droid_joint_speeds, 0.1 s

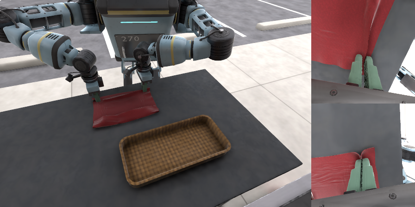R joints 131 52 -118 129 -98 71 152, 389 -222 13, -1 0 -100, -96 -27 1, 1. L joints 119 14 -103 122 81 -79 35, 331 8 13, 0 0 -100, -97 -26 0, 6. Torso joints 350. Base. Camera 960 -2 552, -69 8 -72, 9 100 2

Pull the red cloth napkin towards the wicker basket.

[0.02, 0.03, 0.01, 0.02, 0.00, 0.01, -0.03, 0.98, 0.02, 0.00, 0.03, 0.01, 0.02, -0.01, 0.05, 0.93, 0.000, 0.000, 0.000, 0.00]
